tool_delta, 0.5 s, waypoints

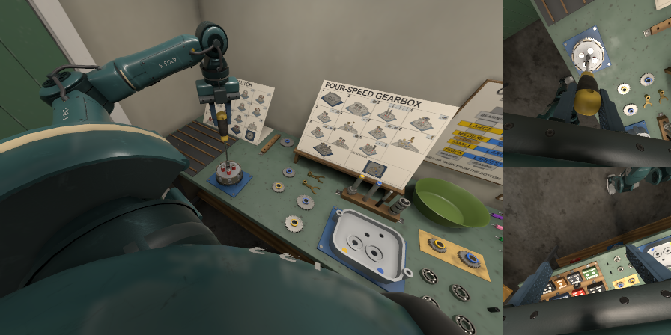R 438 138 -279, 0 100 0, -72 0 69, 110. L -94 283 478, -1 100 2, 96 1 29, 31. Base. Head 44 46. Camera 585, 0 72 69, 100 0 0

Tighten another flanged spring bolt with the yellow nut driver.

R500500500 L491500500502499400490 B501500500
